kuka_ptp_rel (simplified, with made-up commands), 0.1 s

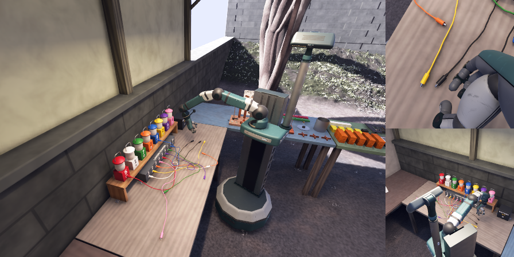R joints 72 68 58 81 -80, 191 -498 883, -70 25 -66, 70 38 -60, 10, tips 18 29 106, 17 65 108, 6 43 74. Torso joints 688. Base. Camera 1326 435 1752, -65 -56 -51, -66 75 2

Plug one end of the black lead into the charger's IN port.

PTP_REL {A1 -0.98, A2 1.06, A3 -0.64, A4 1.54, A5 -7.14}
GRIP(10.8)
